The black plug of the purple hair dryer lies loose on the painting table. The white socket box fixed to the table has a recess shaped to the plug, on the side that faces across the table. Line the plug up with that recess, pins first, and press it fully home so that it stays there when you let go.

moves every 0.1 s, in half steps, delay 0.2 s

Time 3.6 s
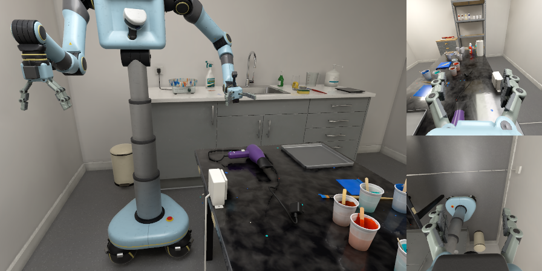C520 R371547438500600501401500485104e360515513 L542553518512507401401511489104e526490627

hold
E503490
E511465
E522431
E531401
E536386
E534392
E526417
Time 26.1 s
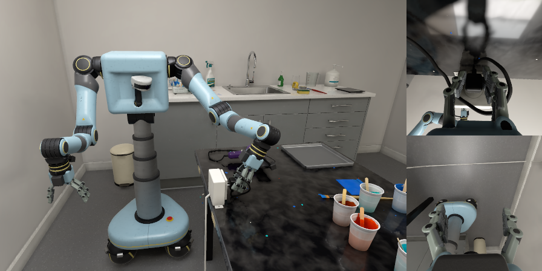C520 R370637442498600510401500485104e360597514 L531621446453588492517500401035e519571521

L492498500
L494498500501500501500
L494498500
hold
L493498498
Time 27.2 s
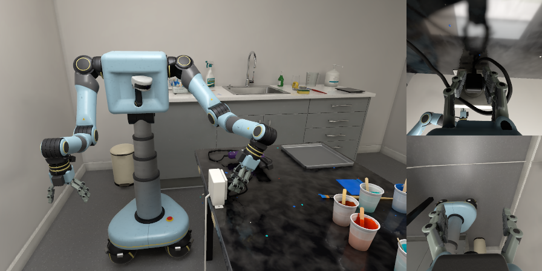C520 R371637442498600510401500485104e360597514 L528621446455589492517500401035e517573521

L452498493
hold
hold
hold
hold
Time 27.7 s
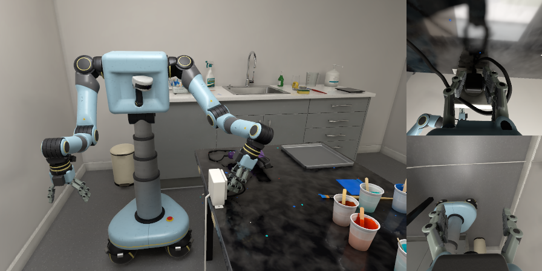C520 R371637442498600510401499485104e360598514 L527621446456590493518501402035e516574522

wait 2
L461500494
L472500494
L484500498
L497500500
L506500500
R500500500 L507500499
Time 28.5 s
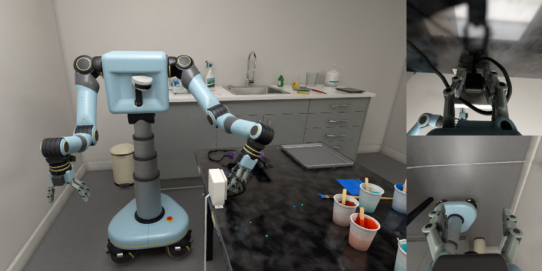C520 R370637442498600510401500485104e360597514 L527621446454589493517501401035e517573521

R503500500 L508500500
R504500499
L510500502
R503498500
R501498501
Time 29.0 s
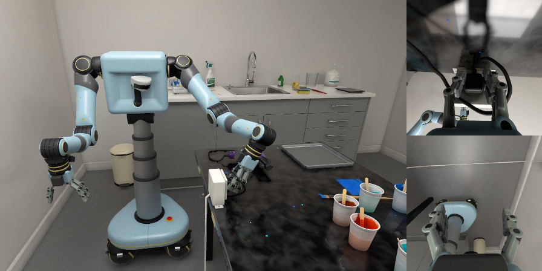C520 R370637442498600510401500485104e360597514 L527621446452588493516501401035e517572520

R500498503
L507500502
L501500501500500497521
R497498500 L500500500
hold
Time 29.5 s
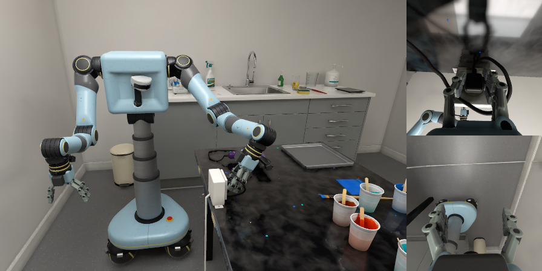C520 R371637442498600510401500485104e360597514 L527621446453588493516501401037e517572521

hold
R500500500 L499498499
R499500501 L497498500
L499496499
L506492503
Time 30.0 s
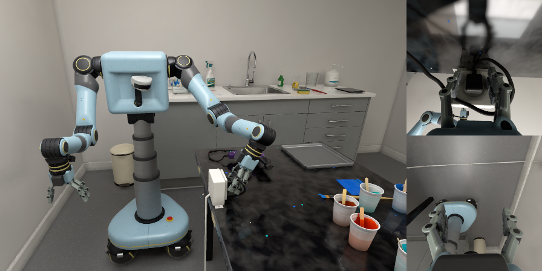C520 R370637442498600510401500485104e360597514 L527621446453588493516501401056e517572521

L514482503499502499500
L527466505497504497500
L541450505496506493500
L558444508493508490500
L571444510492510486500
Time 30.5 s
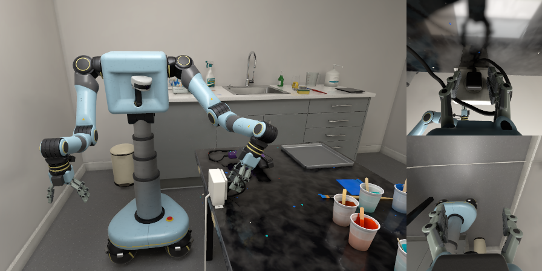C520 R370637442498600510401500485104e360598514 L531615447455589493514499401056e520570521

L575448508490512484500
L575452506489510483500
L562462504490508484500
R499498501 L551468501490502487500
L518492502
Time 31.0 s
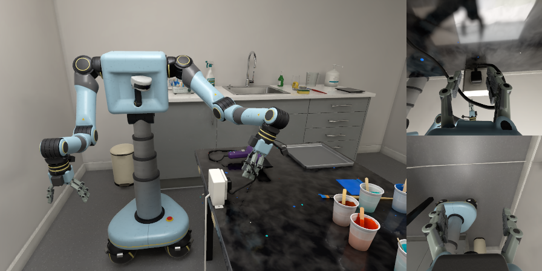C520 R370637442498600510401500485104e360597514 L545606449462592492504493400056e526563521

R497500500
L500500500
L500500503
hold
hold
